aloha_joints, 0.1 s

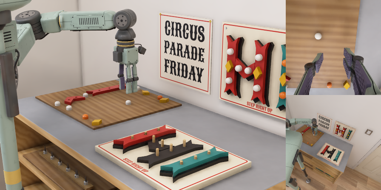R joints -27 106 82 107 73 93 -55, 636 -228 100, 0 0 -100, -45 -89 0, 48. Torso joints 616. Base. Camera -750 -964 556, 86 42 -30, 43 -90 -1
[-0.464, 1.844, 1.431, 1.860, 1.266, 1.619, -0.952, 0.40, 0.616, 0.000, 0.000, 0.000]

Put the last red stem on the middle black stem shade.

[-0.545, 1.815, 1.427, 1.800, 1.298, 1.655, -0.817, 0.40, 0.616, 0.000, 0.000, 0.000]
